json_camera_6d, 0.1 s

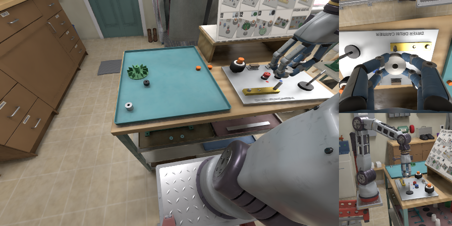R 391 -148 384, -1 59 81, -100 6 -6, 21, tips 19 -18 145, 18 19 145, -18 18 145, -18 -20 146. Base. Camera 317, 0 -58 -81
{"arm": {"position": [0.391, -0.148, 0.384], "rotation": [0.084, 0.808, -0.584, -0.996, 0.064, -0.056], "gripper": 0.021, "thumb": [0.019, -0.018, 0.145], "index": [0.018, 0.019, 0.145], "middle": [-0.018, 0.018, 0.145], "ring": [-0.018, -0.020, 0.146]}, "base": [0.000, 0.000, 0.000]}

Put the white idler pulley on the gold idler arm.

{"arm": {"position": [0.392, -0.132, 0.382], "rotation": [0.084, 0.812, -0.577, -0.996, 0.069, -0.048], "gripper": 0.006, "thumb": [0.018, -0.001, 0.137], "index": [0.019, -0.009, 0.132], "middle": [-0.017, -0.007, 0.133], "ring": [-0.017, 0.010, 0.132]}, "base": [0.000, 0.000, 0.000]}
